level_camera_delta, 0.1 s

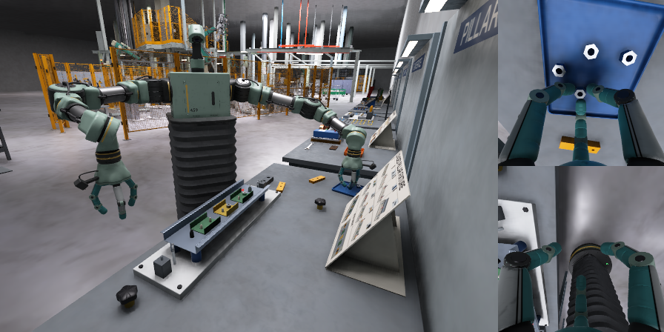R -385 356 632, 0 100 0, -62 0 79, 69, tips 0 -42 147, 37 21 147, -37 21 146. L 492 473 1079, 0 100 -1, -11 -1 -99, 22, tips 0 19 147, 16 -10 147, -16 -10 146. Base. Camera 492, 0 33 94, 100 -1 0

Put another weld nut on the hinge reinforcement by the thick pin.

R500500500500500500501t500500500i500500500m500500500 L499502500500500500494t500495500i496502500m503502500 B500500500
